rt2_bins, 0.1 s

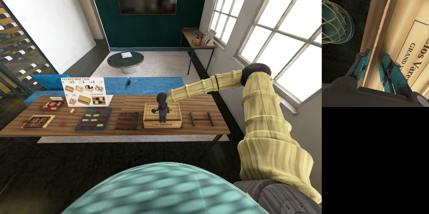R 650 -122 128, 2 0 -100, 99 -16 2, 34. Base. Head -10 47. Camera 129 -15 844, 67 -12 -73, -18 -98 0

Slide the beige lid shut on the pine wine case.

0 128 128 129 128 128 128 175 128 128 128 128 128
